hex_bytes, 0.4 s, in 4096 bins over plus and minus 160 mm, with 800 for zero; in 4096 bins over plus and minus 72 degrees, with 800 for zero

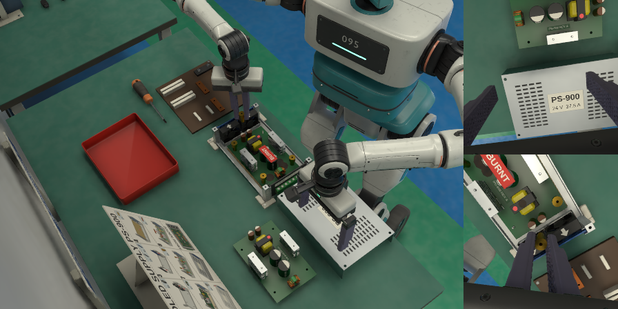R -62 1149 954, 1 100 0, -99 1 13, 16. L 123 1099 576, 0 100 0, -56 0 83, 128. Base. Camera 1267, -6 81 58, 100 8 0

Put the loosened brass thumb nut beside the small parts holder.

7DBC2C7F57FA7FF9C9FFF800800800800800800000800800800
